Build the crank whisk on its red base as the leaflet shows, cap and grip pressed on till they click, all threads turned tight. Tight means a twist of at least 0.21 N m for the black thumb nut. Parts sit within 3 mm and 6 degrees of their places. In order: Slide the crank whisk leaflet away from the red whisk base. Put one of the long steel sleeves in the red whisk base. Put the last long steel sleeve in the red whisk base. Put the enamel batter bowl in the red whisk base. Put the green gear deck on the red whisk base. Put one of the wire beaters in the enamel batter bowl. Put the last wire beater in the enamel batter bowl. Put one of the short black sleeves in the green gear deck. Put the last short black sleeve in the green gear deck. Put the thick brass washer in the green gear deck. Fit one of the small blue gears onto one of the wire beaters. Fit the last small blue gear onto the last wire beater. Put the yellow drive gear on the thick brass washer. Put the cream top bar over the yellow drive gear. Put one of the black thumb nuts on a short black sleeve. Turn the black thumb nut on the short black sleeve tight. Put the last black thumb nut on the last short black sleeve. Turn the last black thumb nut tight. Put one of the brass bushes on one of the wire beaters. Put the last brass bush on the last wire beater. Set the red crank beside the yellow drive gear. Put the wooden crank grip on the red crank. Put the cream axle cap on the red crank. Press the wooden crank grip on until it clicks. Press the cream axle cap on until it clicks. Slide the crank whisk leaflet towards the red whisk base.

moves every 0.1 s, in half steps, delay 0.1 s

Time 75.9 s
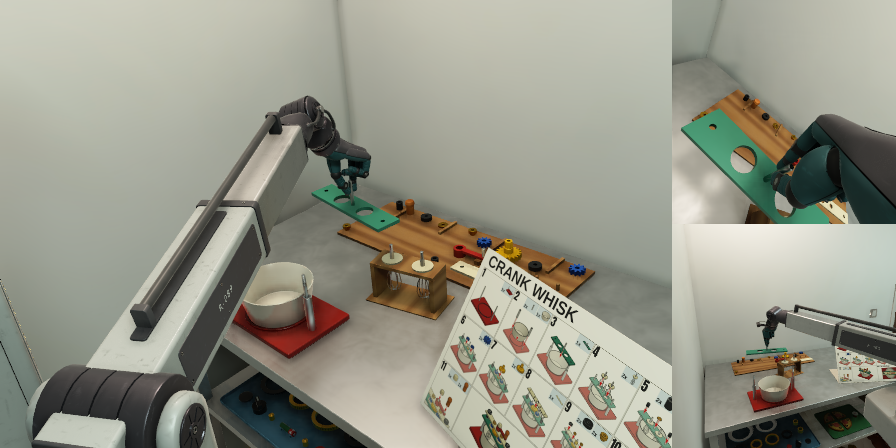C528 R485652577501600500571499570000t516543622i516561622m507533571r492529564l483531556e463605530

R418490443500490500500
R419498444499490502500
R419506444499490502500
R422514444499490502500
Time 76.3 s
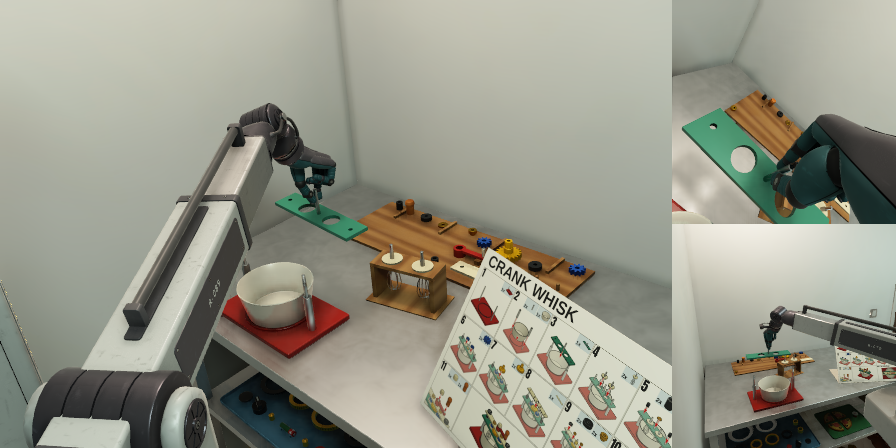C528 R467650565501600500565499576000t516543622i516561622m507533571r492529564l483531556e448603517

R430516450499490502500
R443516459499492502500
R462512471499494502500
R476508483
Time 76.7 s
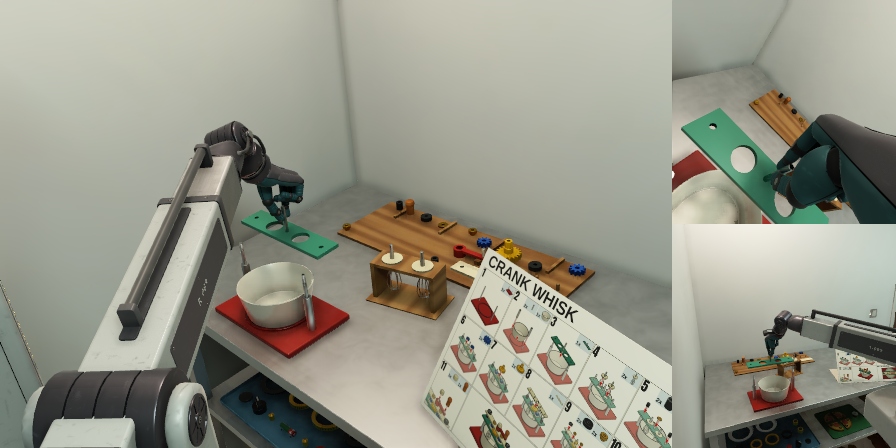C528 R451653554501600500560499580000t516543622i516561622m507533571r492529564l483531556e436606505

R491504492
R500500497
hold
hold
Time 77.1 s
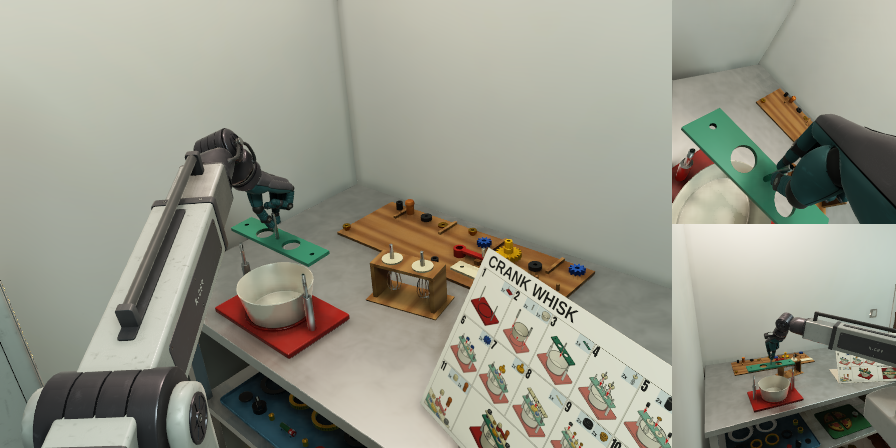C528 R448654552501600500559500581000t516543622i516561622m507533571r492529564l483531556e434607502

R496504492
R491508482
R486512476497502500500
R485514475
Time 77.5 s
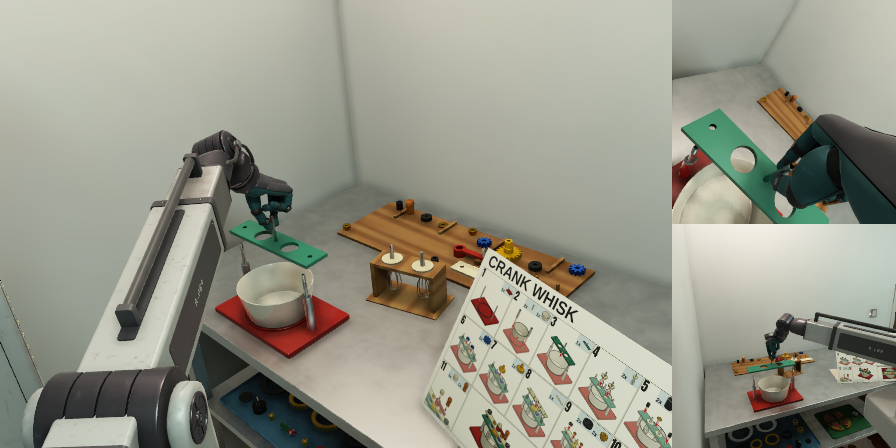C528 R446655550500600500559500581000t516543622i516561622m507533571r492529564l483531556e433608501

R487510481499502502500
R493506489499502502500
R499502494
hold
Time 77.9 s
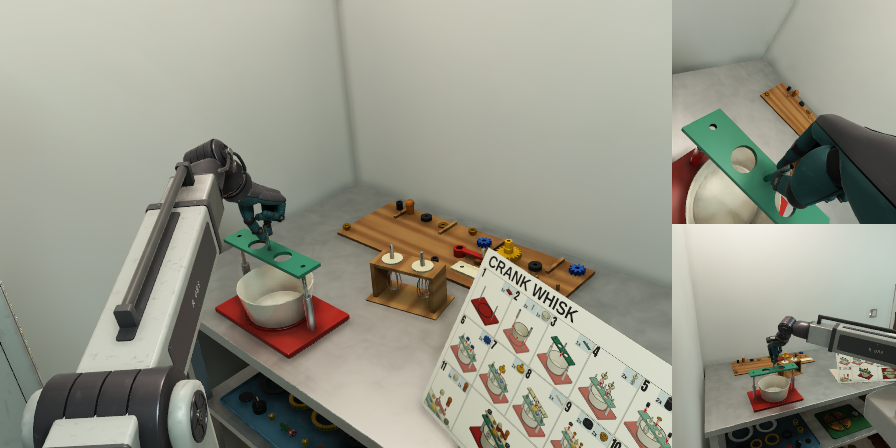C528 R443658546500600498560501580000t516543622i516561622m507533571r492529564l483531556e430610498

hold
hold
R503500500
R503502500
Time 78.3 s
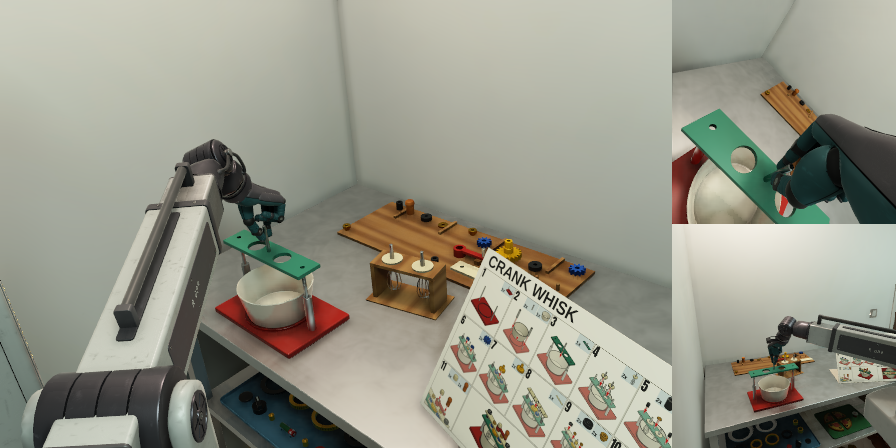C528 R443658546500600498560502580000t516543622i516561622m507533571r492529564l483531556e430610497

R503506500t503514494i501492498
R503508500
R503510500
R503510500t502512495i501489498
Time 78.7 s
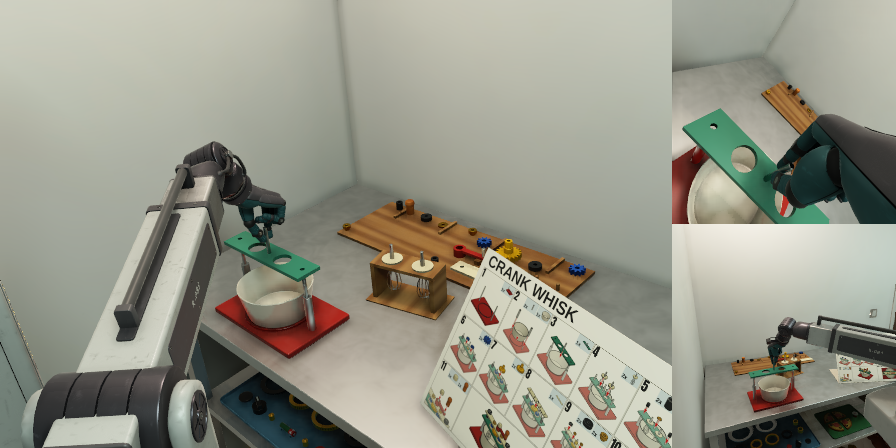C528 R443659546500600498560502580000t516544621i516562622m507533571r492529564l483531556e430611497

R503508500
R503498500
hold
hold
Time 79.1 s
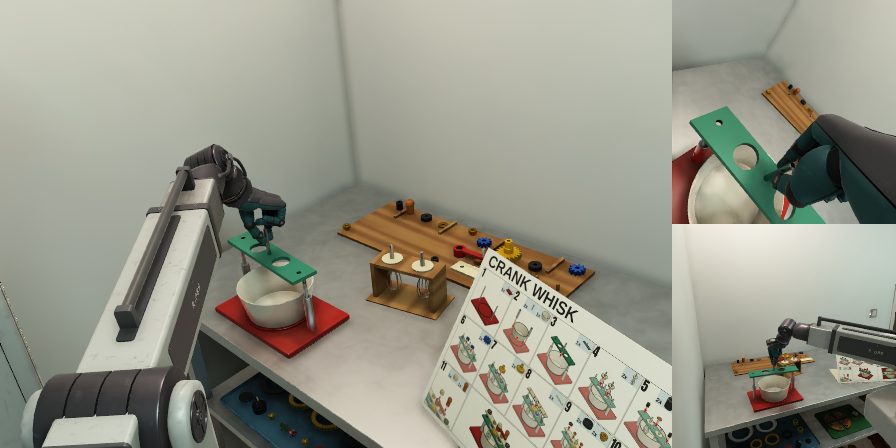C528 R443660546500600498560501580000t517544621i516562622m507533571r492529564l483531556e430612498

hold
hold
hold
R503496500
R503494500
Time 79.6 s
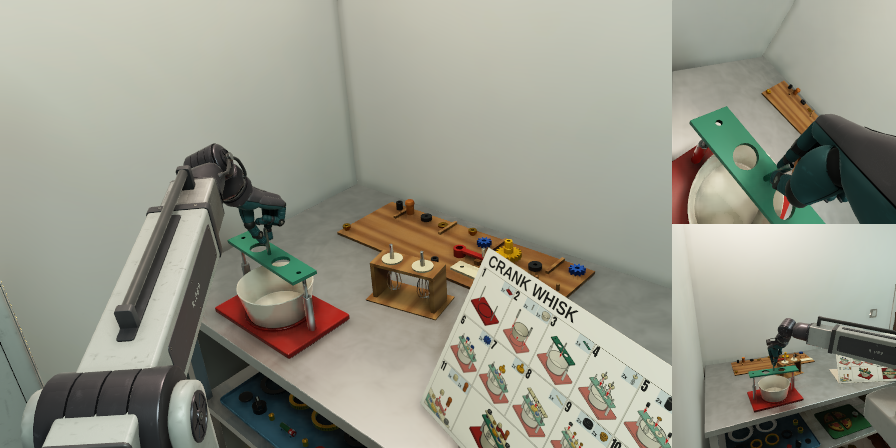C528 R443660546500600498560502580000t517544622i516562622m507533571r492529564l483531556e430612498

hold
hold
hold
R504498498500498497500
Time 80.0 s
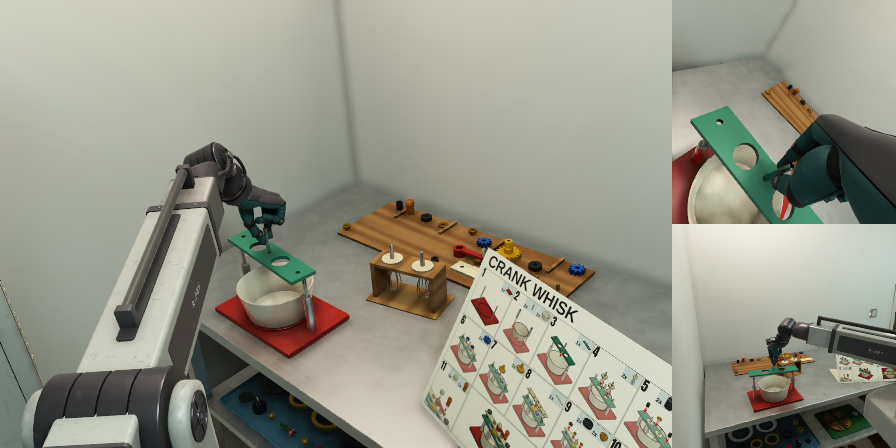C528 R443659546500600498560502580000t517544622i516562622m507533571r492529564l483531556e430611498

R504498498500492497500
R503500497500488497500
R504500495500488497500
R504502498501490498500
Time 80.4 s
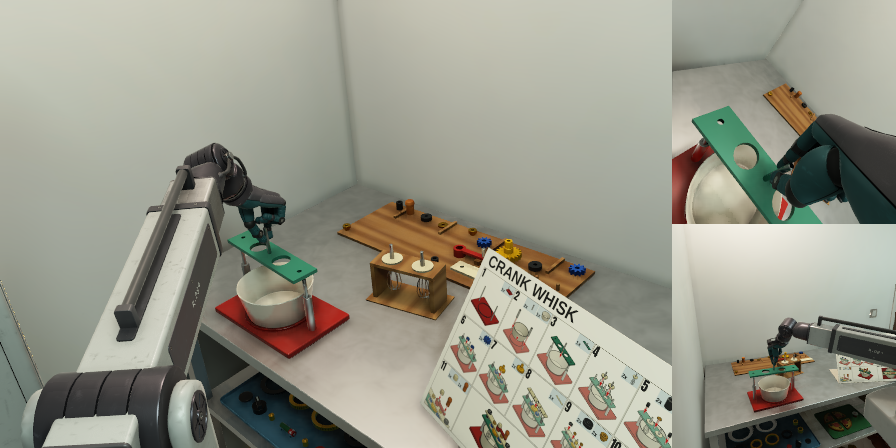C528 R443659546502600498556501583000t517544622i516562622m507533571r492529564l483531556e430612497

R503504500
R503506500t500513494
R504506498
R504504498
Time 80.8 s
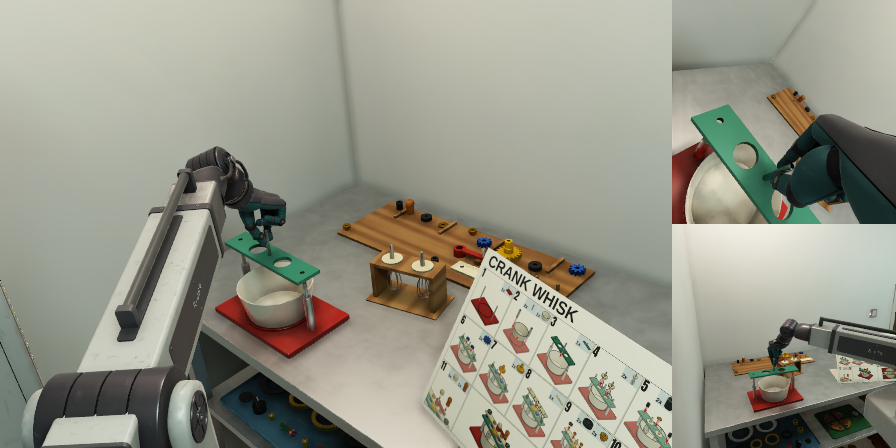C528 R443661546503600498553500585000t517544622i516562622m507533571r492529564l483531556e431613496

hold
hold
hold
R503502500
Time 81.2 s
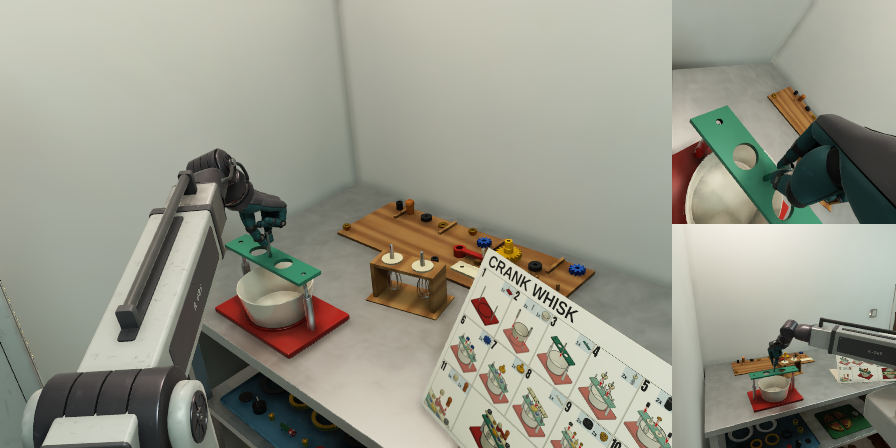C528 R444661546503600498553500585000t516544622i516562622m507533571r492529564l483531556e431613496

R503508500
R502510501
R502510501
R501510498498500499500
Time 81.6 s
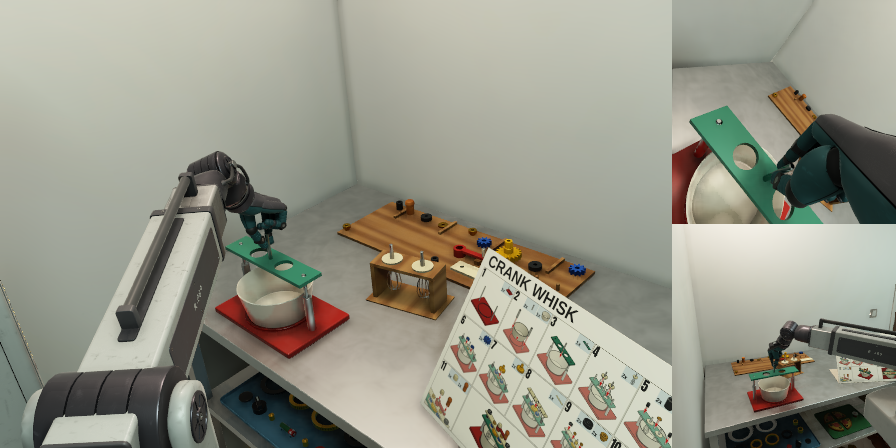C528 R443663546503600498553500585000t516544622i516562622m507533571r492529564l483531556e431614496

R501510498
R503508500
R503508500
hold
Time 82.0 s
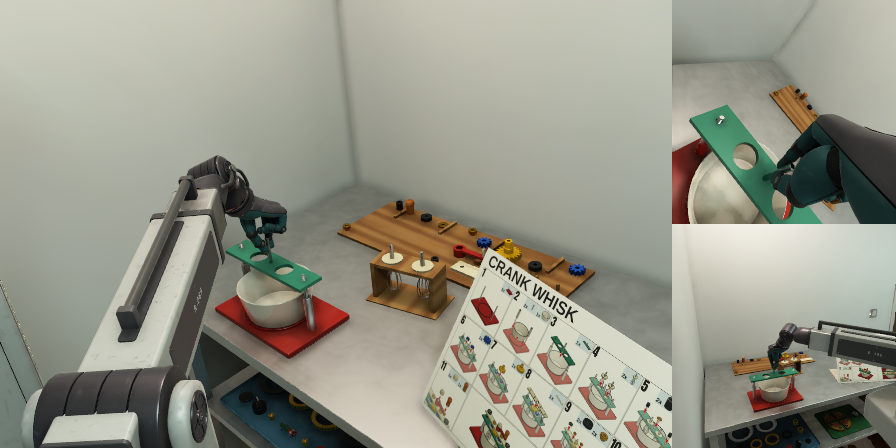C528 R443665546504600498553500585000t516544622i516562622m507533571r492529564l483531556e430616496

hold
hold
R503502500
R503506500
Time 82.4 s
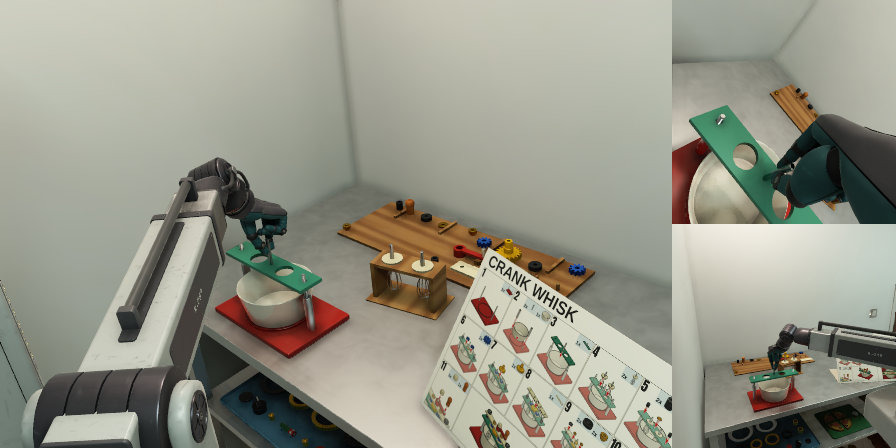C528 R443666546504600498553500585000t516544622i516562622m507533571r492529564l483531556e430617496

R503510500
R503510500502500501500
R503510500
R503510500
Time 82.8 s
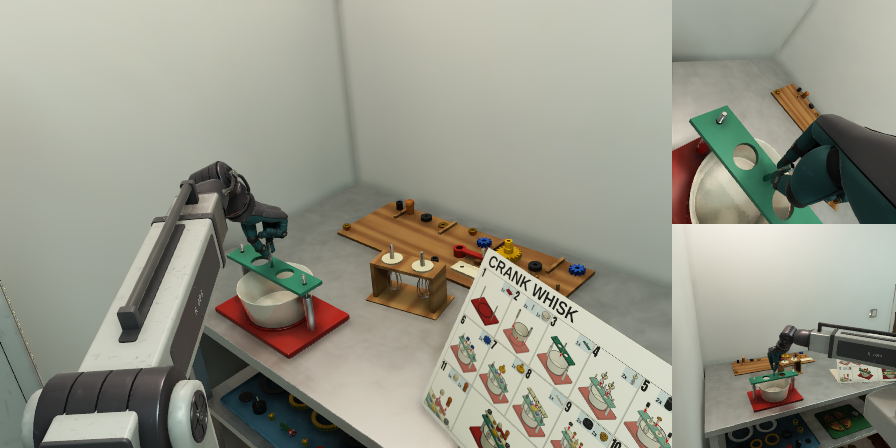C528 R443668546503600498553500585000t516544622i516562622m507533571r492529564l483531556e430619496

R503510500
R501510498502500501500
R501510498
R503508500
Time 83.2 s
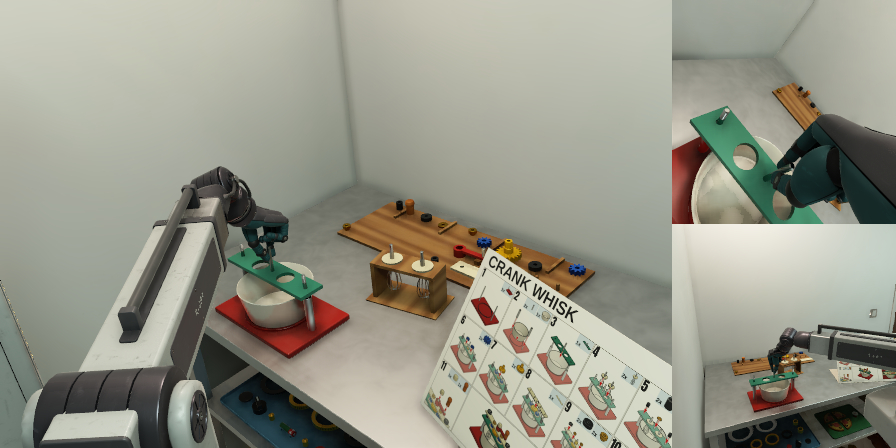C528 R443670546503600499553500585000t516544622i516562622m507533571r492529564l483531556e430621496

R503508500
R503508500
R503506500
R503506500
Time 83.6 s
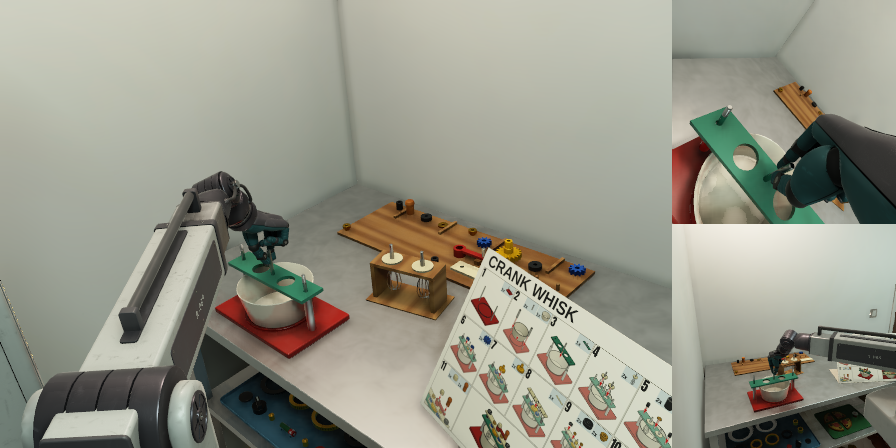C528 R443672546503600499553500585000t516544621i516562622m507533571r492529564l483531556e430622496

R503506500
R503506500
R503498500
hold
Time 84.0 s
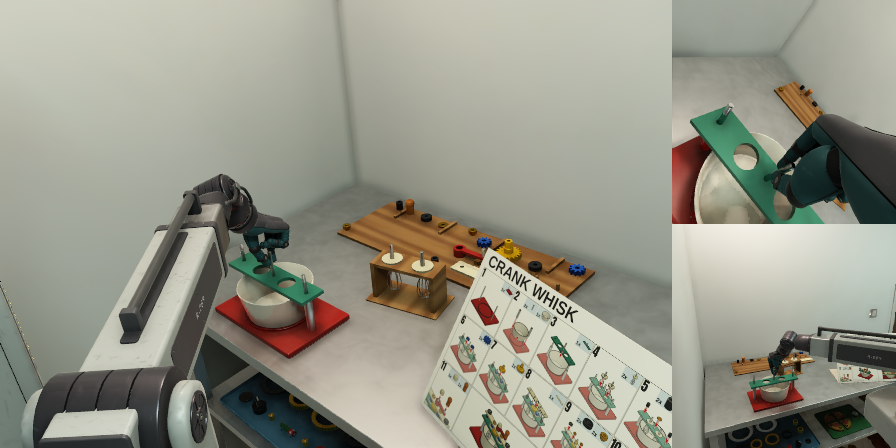C528 R443673546503600499553499585000t516544621i516562622m507533571r492529564l483531556e430623496

hold
hold
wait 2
R504500501t501506498i501494499
Rt500501500i500499500m500500499r500500499
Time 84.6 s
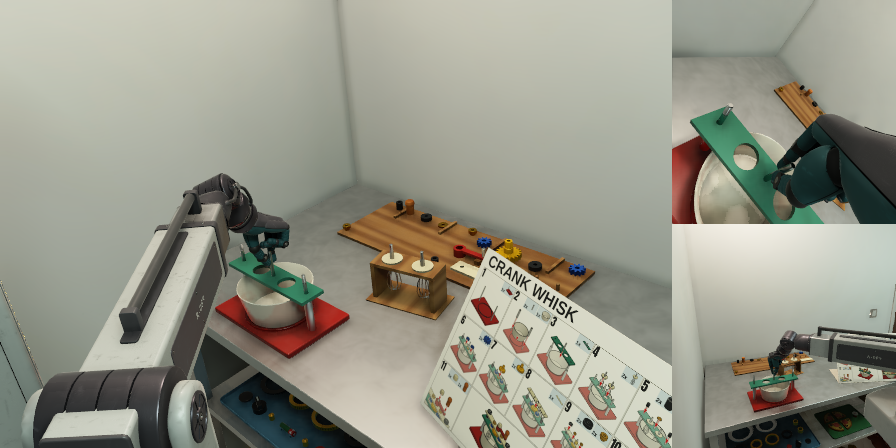C528 R443673546503600499553499585000t516544621i516562622m507533571r492529564l483531556e430623496

R505500504t500499500i500501500m500500501r500500499
R505500504m500499500r499500500
R505500504t500500499i500502500m500500499r499500500
R506498502t500500499m500500499r500501500
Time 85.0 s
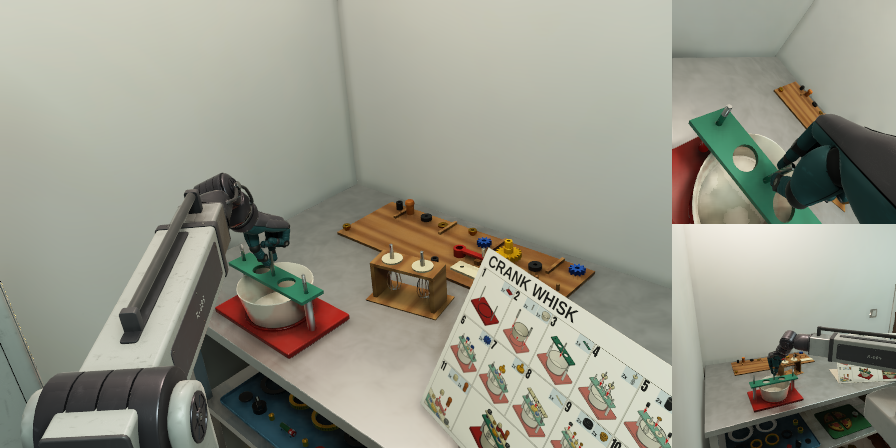C528 R443673547503600499553500585000t516542622i516563622m507533571r492529564l483531556e431623496

R504488501t500496499i499505500r501500500
R503476500t500488500i499506501m500500506r500501504l500499505
R503462500t500487500m500501506r499501506l500499507
R503454500t500491501i500501500m500502511l500500506
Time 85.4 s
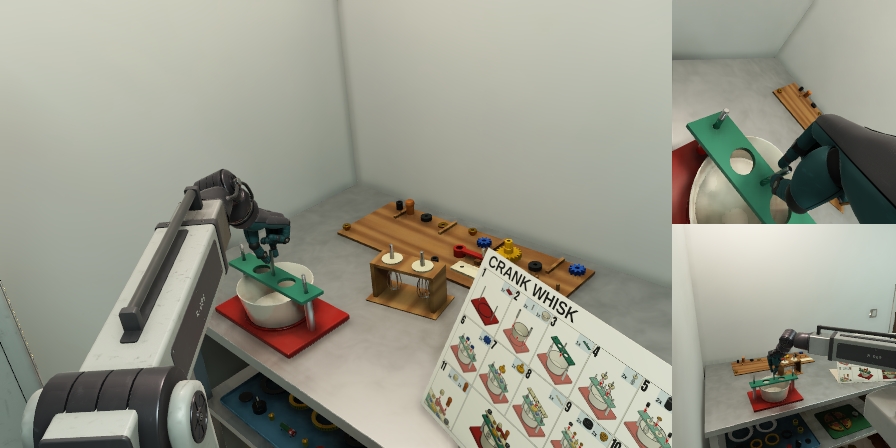C528 R444671547503600499553499585000t516538621i515567623m507533571r493529565l483531557e431621497

R504456498i500499500m500501504l500501504
R504468498i500497500m500500507r500501503l500502508
R503484500m500501506r500501503
Rr500501503
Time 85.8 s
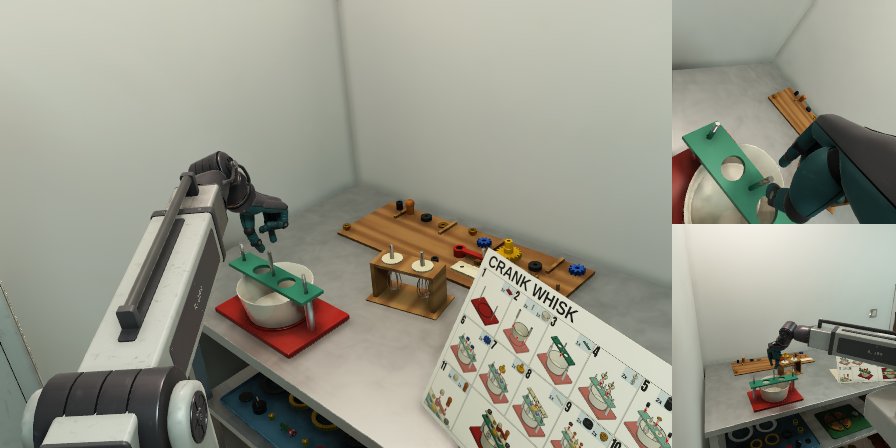C528 R444662547503600499553499585007t515529622i515568623m507534580r492530572l482531564e431614497

R503498500m500502504r499501503
Rl500501502
R507498498t500499500i500501500
R521496497r500499501
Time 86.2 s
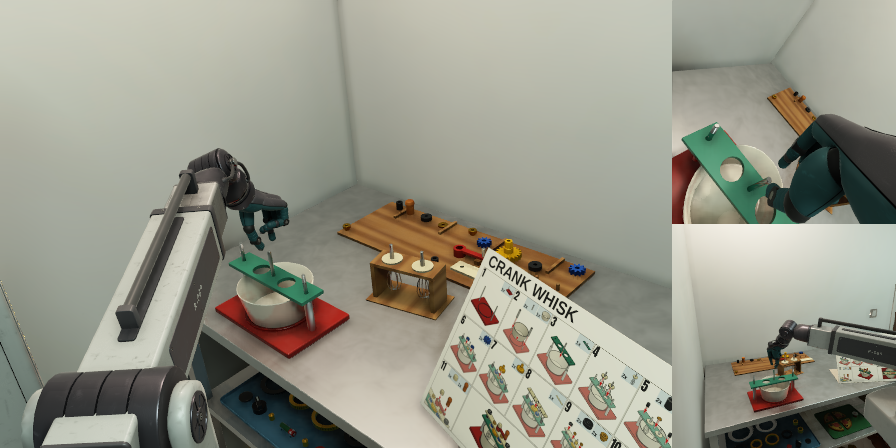C528 R444662547503600499553500585007t515529622i515566623m507536587r491532577l481532570e431614497

R542490493500502500500
R566484489
R584480486502502501500
R594482489502502501500
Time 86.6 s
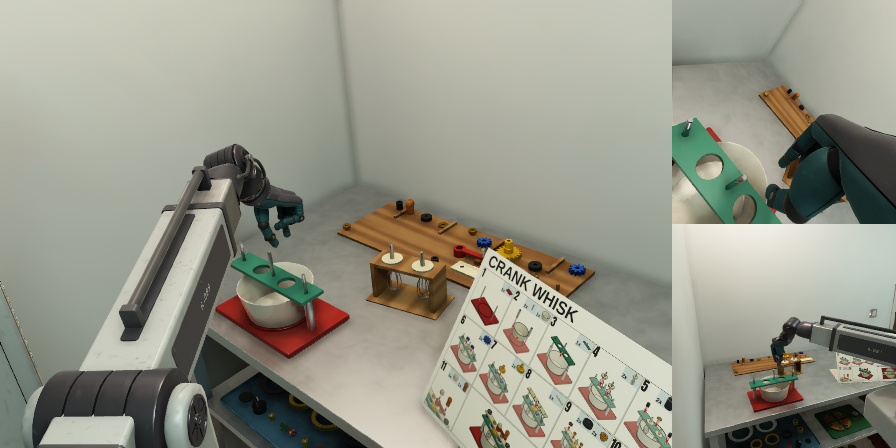C528 R454659546503600499554499584009t515528622i515567623m507536587r491531578l481532570e437612496

R598488495500504500500
R601496503500504500500
R600502510
R598512519502502501500
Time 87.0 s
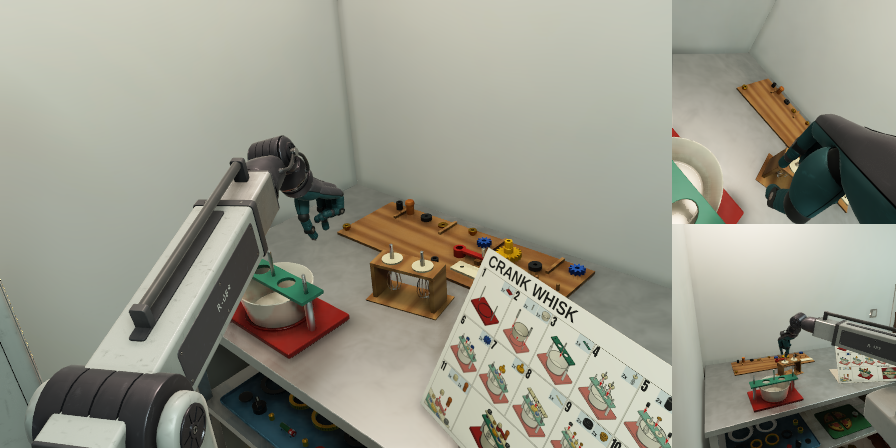C528 R474657545502600499555500583009t515528622i515567623m507536587r491531578l481532570e454610496

R595520526502504501500
R591528534
R585532539500504500500
R575534538
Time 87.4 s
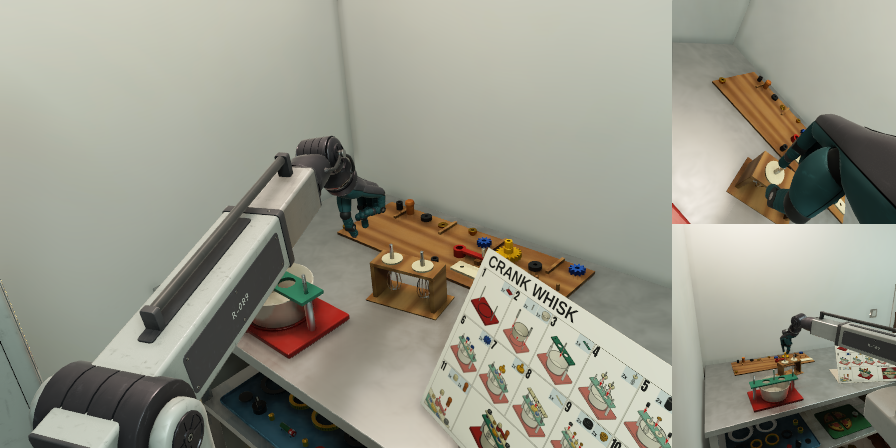C528 R494662552500600500557500582009t515528622i515567623m507536587r491531578l481532570e471613502

R560530534
R542520524
R527512514502502501500
R513506506
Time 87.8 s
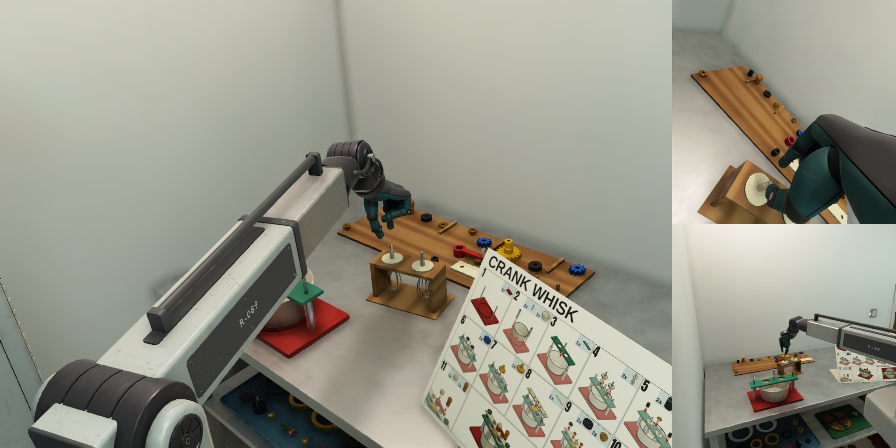C528 R505668558500600499558500582009t515528622i515567623m507536587r491531578l481532570e482618510

hold
hold
hold
R506516492501500498500
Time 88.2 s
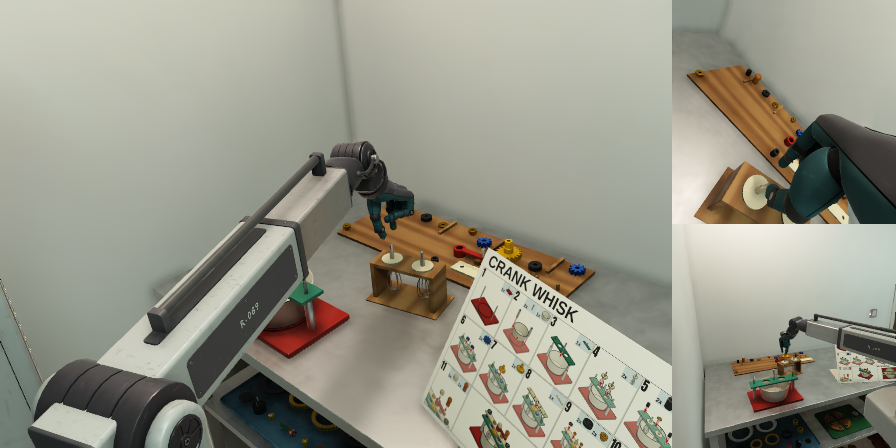C528 R506668559500600500558500581009t515528622i515567623m507536587r491531578l481532570e483619511

R509536489
R508550491
R504556495
R501544498
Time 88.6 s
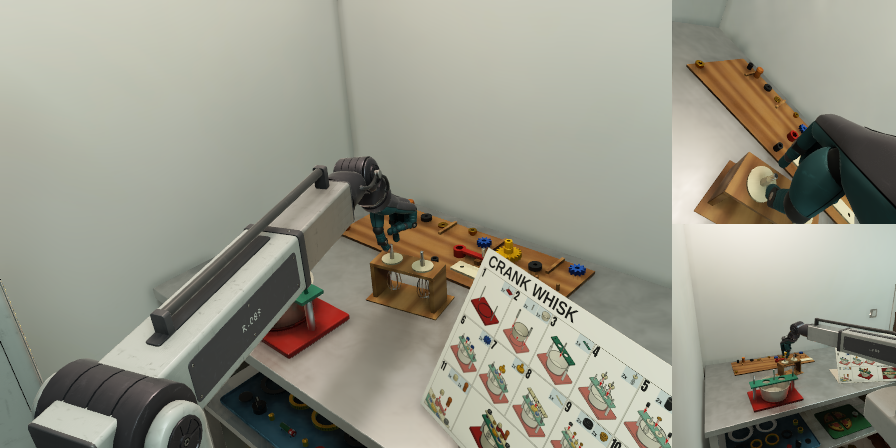C528 R507676557501600500558499581009t515528622i515567623m507536587r491531578l481532570e484624509

R500528500
hold
hold
hold
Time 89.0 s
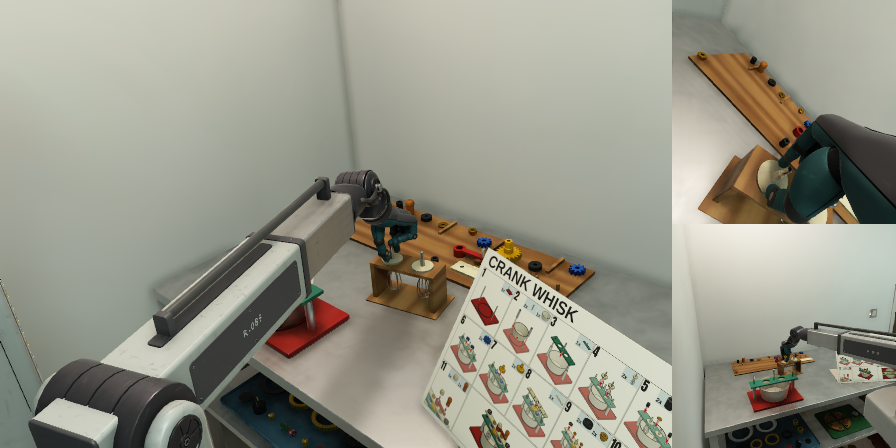C528 R507682557501600500558499581009t515528622i515567623m507536587r491531578l481532570e484630509

Rt500504500i501496500
Rt500506500i501494499
hold
Rt500505500
Rt500504500i500502500
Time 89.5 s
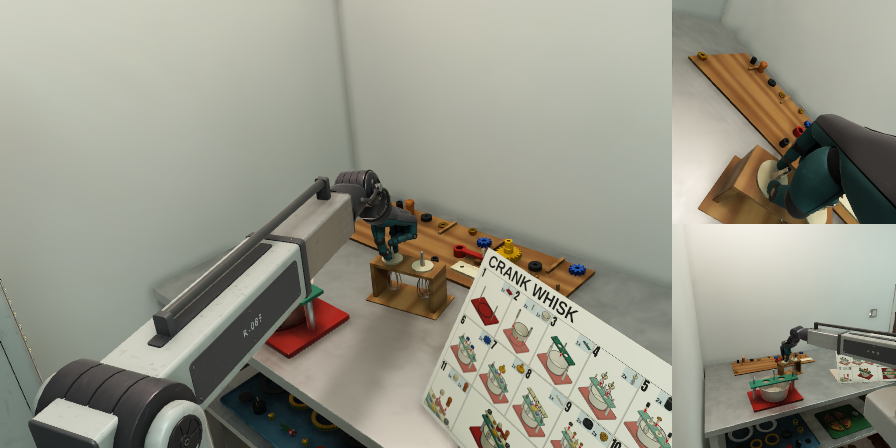C528 R507681557501600500558499581000t515533622i516561622m507536587r491531578l481532570e484630509

Rt499504500i499503501
Rt499504500
Rt500505500
Rt500503500i500498500
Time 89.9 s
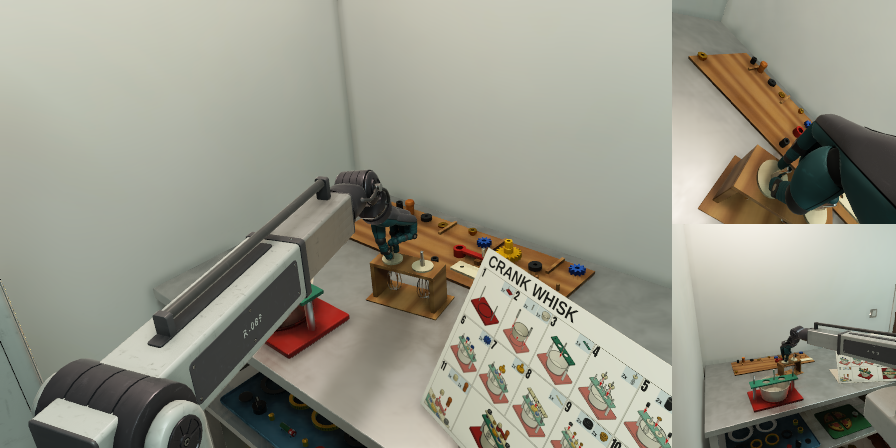C528 R507681557501600500558499581000t515537622i515564622m507536587r491531578l481532570e484630509

Rt500500499i500496499
R503502500i501495499
hold
Ri499503501
Rt500499500
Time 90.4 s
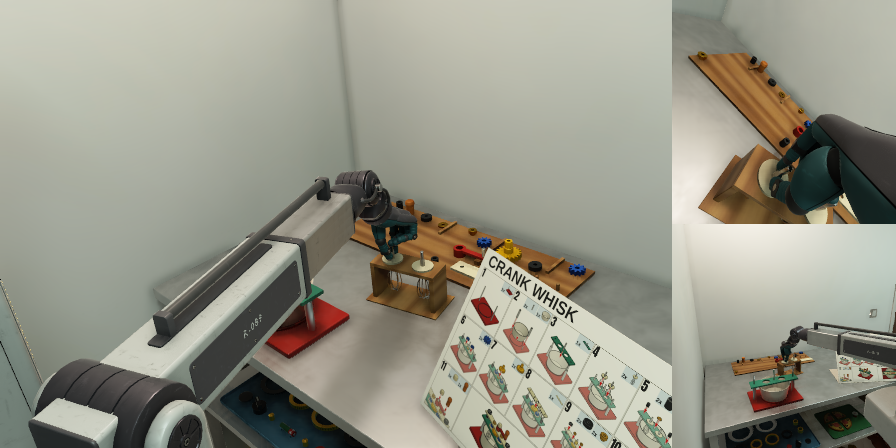C528 R507682557501600500558499581000t515537622i516560622m507536587r491531578l481532570e484630509

hold
Ri500498499
Ri500496499
Ri500498500
Ri499504501
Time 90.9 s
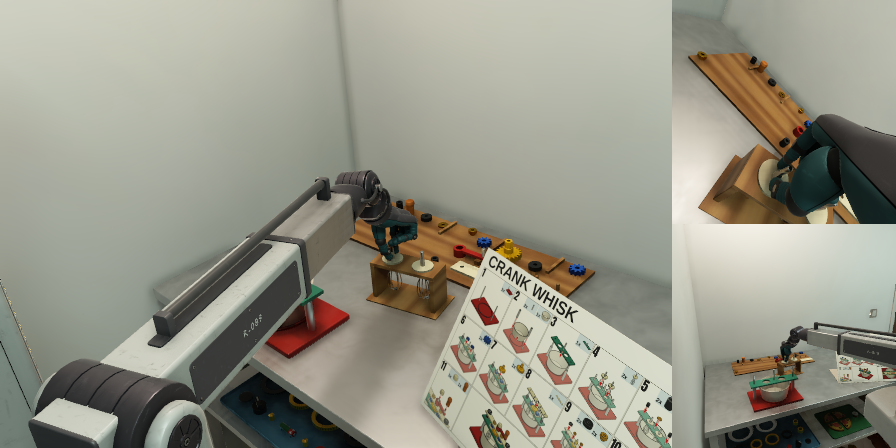C528 R507682557501600500558499581000t515536622i516561622m507536587r491531578l481532570e484630509

Ri499504501
Ri500499500
Ri500496499
hold
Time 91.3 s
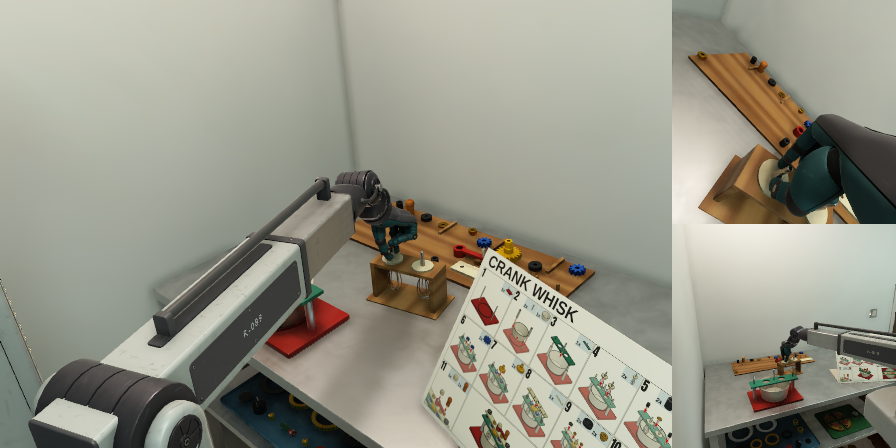C528 R507682557501600500558499581000t515536622i516564622m507536587r491531578l481532570e484630509

Ri500496499
Ri499503500
Ri499504501
hold
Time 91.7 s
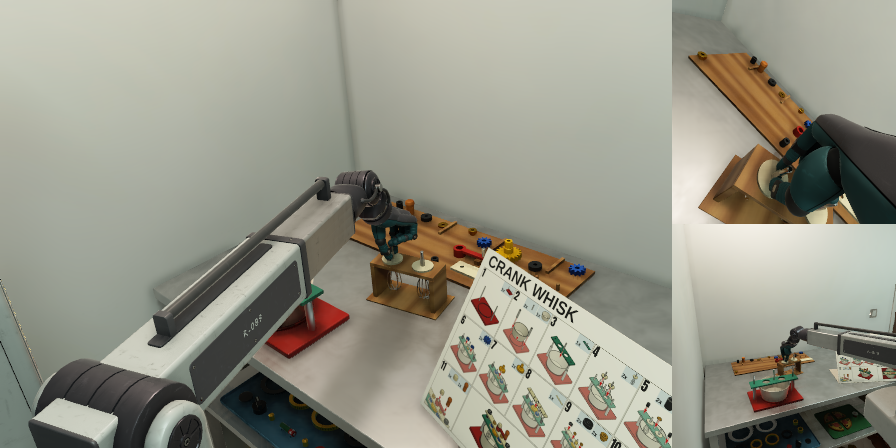C528 R507682557501600500558499581000t515536622i516560622m507536587r491531578l481532570e484630509

Ri499503501
Ri500499500
Ri500496499
hold
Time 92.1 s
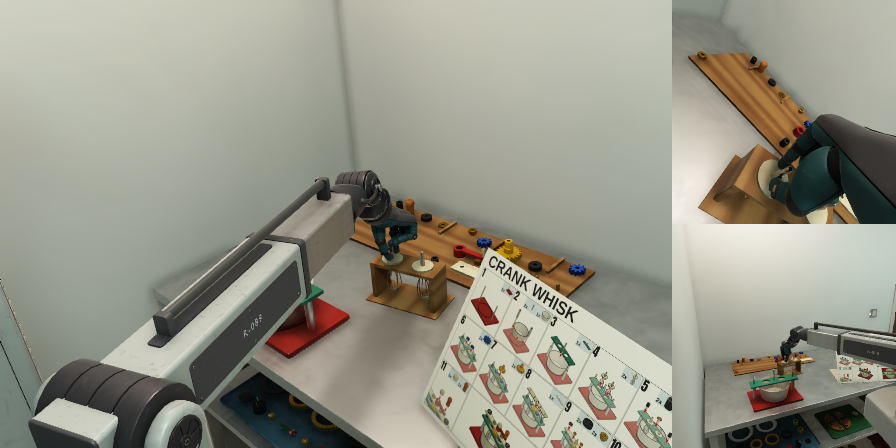C528 R507682557501600500558499581000t515536622i516564622m507536587r491531578l481532570e484630509

Ri500496499
Ri499503500
Ri499504501
hold
Ri499503501
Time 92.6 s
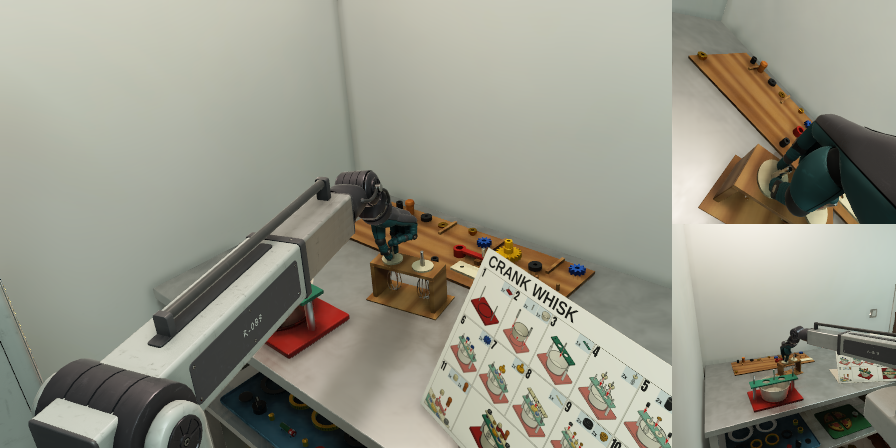C528 R507682557501600500558499581000t515536622i516562622m507536587r491531578l481532570e484630509

Ri500499500
Ri500496499
hold
Ri500496499
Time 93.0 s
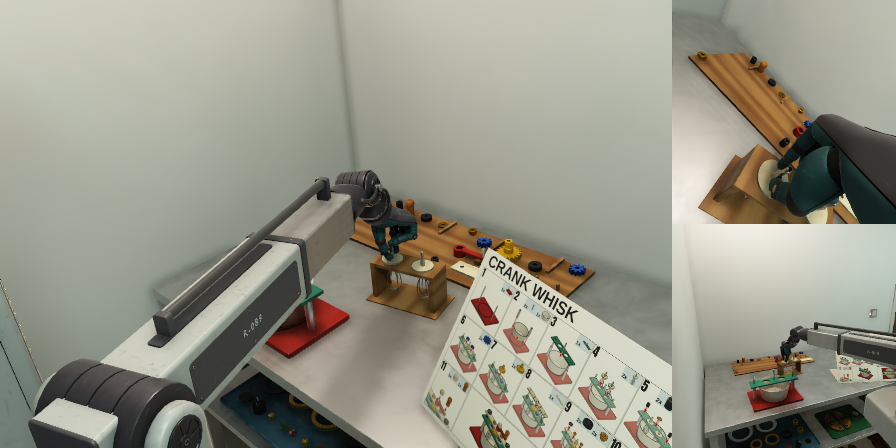C528 R507682557501600500558499581000t515536622i516562622m507536587r491531578l481532570e484630509

Rt500499500i499503500
Ri499504501
hold
Ri500502500
Ri500498500
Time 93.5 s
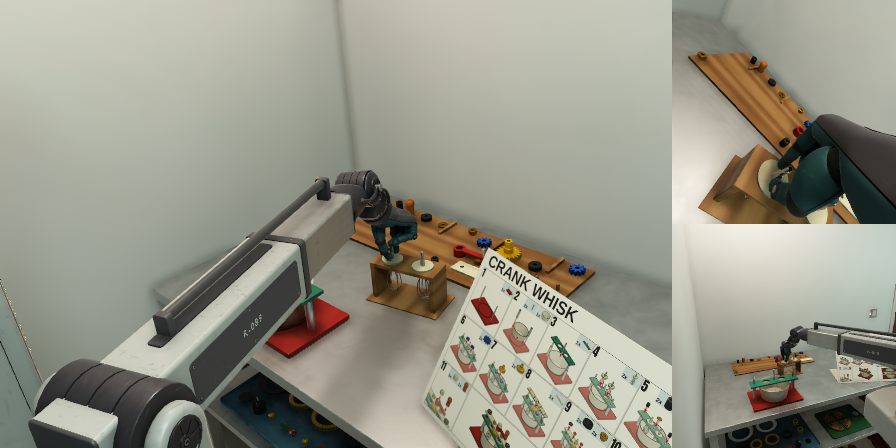C528 R507682557501600500558499581000t515535622i515564622m507536587r491531578l481532570e484630509

hold
Ri500501500
Ri500499500
Ri501496499
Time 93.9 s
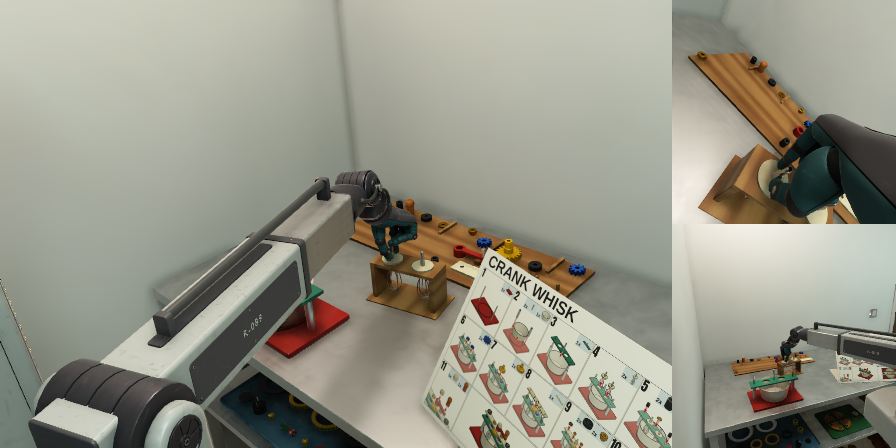C528 R507682557501600500558499581000t515535622i516564622m507536587r491531578l481532570e484630509

hold
hold
Ri499504501
Ri499505501
hold
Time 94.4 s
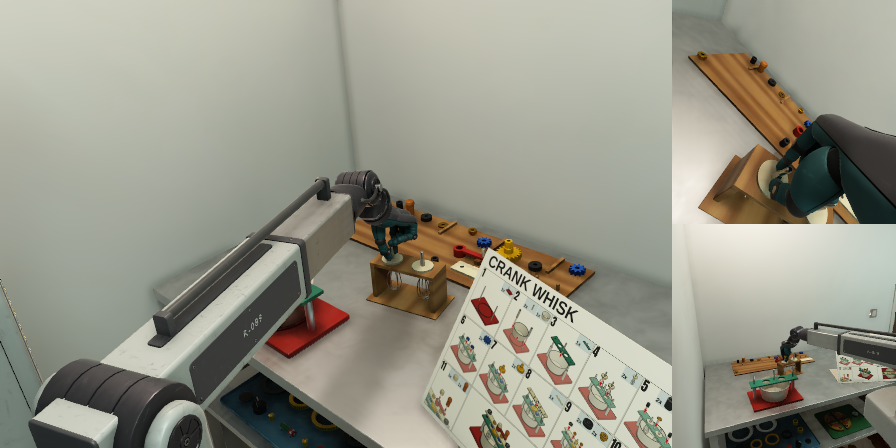C528 R507682557501600500558499581000t515535622i516560622m507536587r491531578l481532570e484630509

Ri500499500
Rt501494500i500502500
Rt500493500i499503500
hold
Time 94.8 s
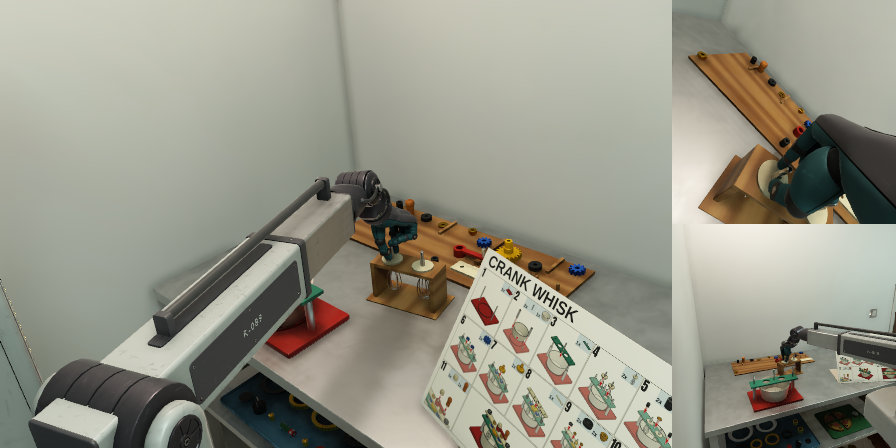C528 R507682557501600500558499581002t515533622i516564622m507536587r491531578l481532570e484630509

Rt500497500
R501490498i500501500
R501476498
R503460497
